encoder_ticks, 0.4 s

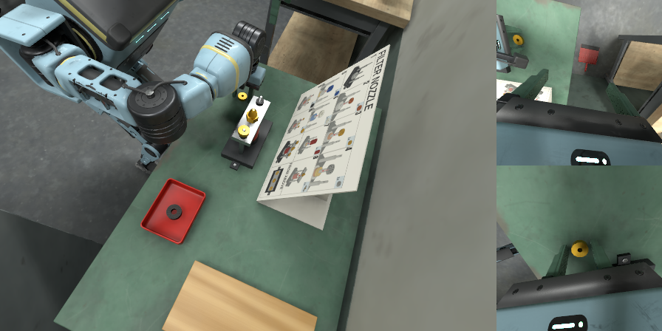R joints 135 12 -93 96 -82 88 -9, 476 13 14, 0 0 -100, 100 5 0, 42. L joints 159 43 -95 99 -63 104 -122, 487 221 197, 0 0 -100, 0 100 0, 110. Torso joints 261. Base. Camera 674 -513 650, -10 43 -90, 90 43 10
3580,2181,994,3146,1119,3052,1950,42,3857,2540,971,3179,1332,3227,665,110,261,0,0,2048

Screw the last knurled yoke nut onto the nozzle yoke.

3583,2181,997,3145,1122,3055,1950,21,3857,2540,971,3179,1332,3227,665,110,261,0,0,2048
